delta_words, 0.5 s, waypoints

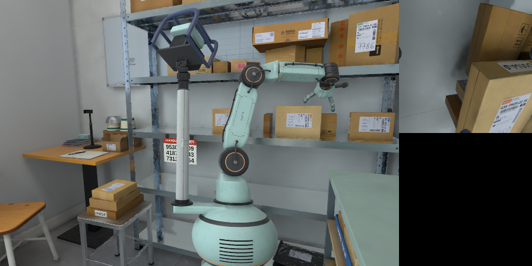R 653 26 1320, 30 45 84, -47 84 -28, 142, tips 0 -82 147, 71 41 147, -71 41 147. Base. Camera 1169, 0 15 99, 100 2 0

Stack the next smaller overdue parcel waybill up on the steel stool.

R right 11 down 21 near 26 tipnear 12 ccw 6 tipright 12t500500500i500500500m500500500 B500500500
